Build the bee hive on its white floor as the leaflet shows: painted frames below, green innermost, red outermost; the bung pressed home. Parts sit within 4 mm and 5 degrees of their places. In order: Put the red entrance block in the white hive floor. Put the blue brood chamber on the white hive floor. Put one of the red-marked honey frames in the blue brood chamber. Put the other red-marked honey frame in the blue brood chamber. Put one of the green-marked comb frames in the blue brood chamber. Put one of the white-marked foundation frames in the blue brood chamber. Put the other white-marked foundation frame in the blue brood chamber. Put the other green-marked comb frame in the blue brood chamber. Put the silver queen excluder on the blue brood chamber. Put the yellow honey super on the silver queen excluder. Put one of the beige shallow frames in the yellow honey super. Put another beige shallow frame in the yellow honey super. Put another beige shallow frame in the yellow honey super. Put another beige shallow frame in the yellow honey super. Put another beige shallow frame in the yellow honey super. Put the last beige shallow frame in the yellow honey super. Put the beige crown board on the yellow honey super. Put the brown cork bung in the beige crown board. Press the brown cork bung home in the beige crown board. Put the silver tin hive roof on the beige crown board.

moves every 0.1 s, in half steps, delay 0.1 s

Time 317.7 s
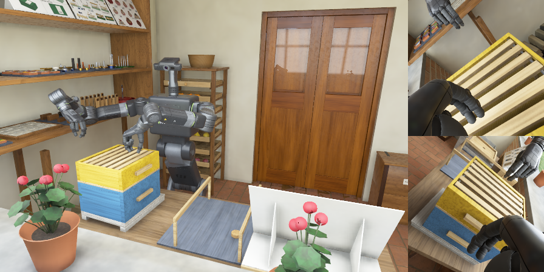C516 R335607625500600499590500457027t515525624i524568626m506568626r490540566l479539560e324596697 L420611576495600503592506462027t515474624i524432625m506432625r490460566l478460559e505583605

L510498499 B500521500
B499527500
B499532500
B499536499
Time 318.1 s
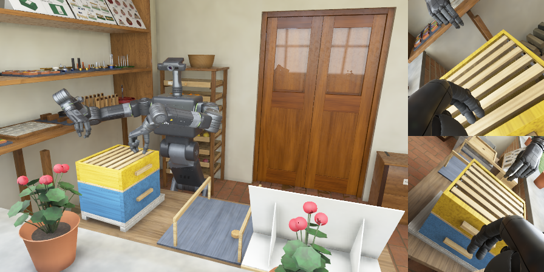C516 R344607621500600499591500457027t515525624i524568626m506568626r490540566l479539560e335596693 L430611572495600503592506462027t515474624i524432625m506432625r490460566l478460559e516583602

B499541499
B499545500
B499550500
B499554500
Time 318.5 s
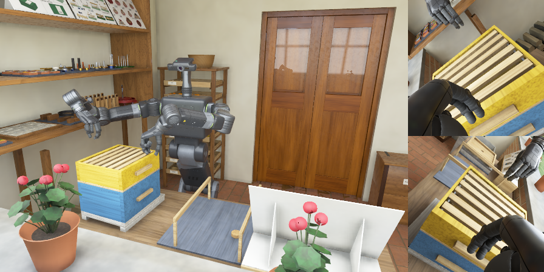C516 R361607616500600499590500457027t515525624i524568626m506568626r490540566l479539560e352596687 L446611567495600503592506462027t515474624i524432625m506432625r490460566l478460559e533583596

L504498502 B499558499
B499561500
B499565500
B499567500
